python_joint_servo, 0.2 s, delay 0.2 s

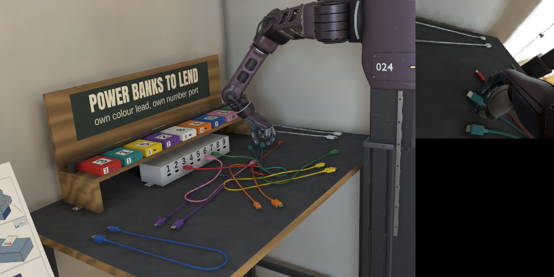R joints 89 130 -146 74 -73 71 0, -150 -505 859, -5 -7 -100, -45 89 -4, 23, tips 12 21 104, 20 57 105, 5 57 105, -8 34 55, -18 33 50. Torso joints 753. Base. Camera 1118 241 1322, -76 -59 -29, -59 80 -9
arm.servo_j([1.551, 2.277, -2.554, 1.289, -1.277, 1.234, 0.007])
arm.gripper.move(0.023)
arm.move_thumb(0.012, 0.021, 0.104)
arm.move_index(0.020, 0.057, 0.105)
arm.move_middle(0.005, 0.057, 0.105)
arm.move_ring(-0.008, 0.034, 0.055)
arm.move_little(-0.018, 0.033, 0.050)
torso.move(0.753)
base.move(0.000, 0.000, 0.000)

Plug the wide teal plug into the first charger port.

arm.servo_j([1.597, 2.294, -2.554, 1.274, -1.324, 1.259, 0.018])
arm.move_index(0.021, 0.057, 0.105)
arm.move_little(-0.018, 0.033, 0.049)
